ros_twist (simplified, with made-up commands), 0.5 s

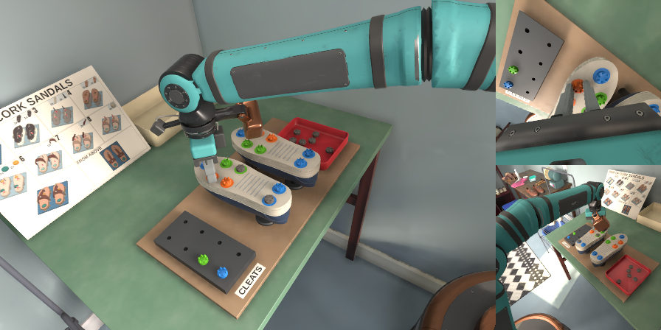R 757 354 117, 0 0 -100, 85 -53 0, 19. Camera 280 603 610, 59 -44 -67, -67 -74 -10

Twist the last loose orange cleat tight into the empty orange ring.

twist: {linear: {x: 0.000, y: 0.001, z: 0.002}, angular: {x: 0.00, y: 0.00, z: 0.01}}
gripper: {position: 0.034}
